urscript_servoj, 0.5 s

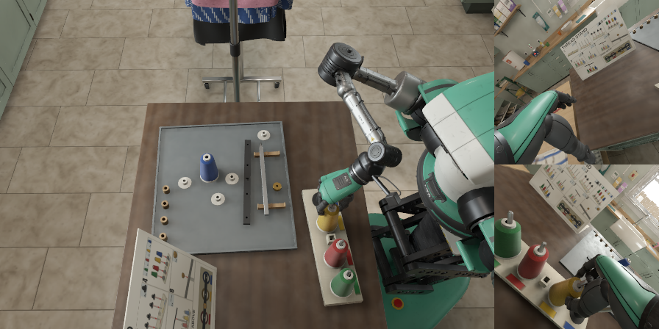R joints 125 29 -83 122 76 -93 88, 438 18 108, 1 1 -100, 100 9 1, 22, tips 16 20 124, 16 69 125, 7 45 63, -10 43 56, -22 41 51. L joints 111 80 -34 87 83 -114 3, 416 503 294, 0 0 -100, -100 0 0, 96, tips 15 12 123, 21 -106 124, 4 -106 125, -13 -107 122, -28 -104 102. Torso joints 146. Base. Camera 730 469 1109, -9 -53 -84, -98 18 -1
servoj([2.1771, 0.5019, -1.4540, 2.1299, 1.3228, -1.6221, 1.5351]) # right
rq_move(198) # right
set_thumb([0.016, 0.020, 0.124]) # right
set_index([0.016, 0.069, 0.125]) # right
set_middle([0.007, 0.045, 0.063]) # right
set_ring([-0.010, 0.043, 0.056]) # right
set_little([-0.022, 0.041, 0.051]) # right
servoj([1.9291, 1.3876, -0.5959, 1.5217, 1.4403, -1.9968, 0.0546]) # left
rq_move(0) # left
set_thumb([0.015, 0.012, 0.123]) # left
set_index([0.021, -0.106, 0.124]) # left
set_middle([0.004, -0.106, 0.125]) # left
set_ring([-0.013, -0.107, 0.122]) # left
set_little([-0.028, -0.104, 0.102]) # left
set_torso([0.146])
set_base([0.000, 0.000, 0.0000])

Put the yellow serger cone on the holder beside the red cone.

servoj([2.1796, 0.4988, -1.4501, 2.1242, 1.3285, -1.6258, 1.5318]) # right
rq_move(185) # right
set_thumb([0.016, 0.017, 0.124]) # right
set_index([0.015, 0.073, 0.125]) # right
set_ring([-0.010, 0.044, 0.055]) # right
set_little([-0.021, 0.041, 0.051]) # right
servoj([1.9300, 1.3868, -0.5956, 1.5209, 1.4398, -1.9979, 0.0544]) # left
set_base([0.000, 0.000, -0.0001])
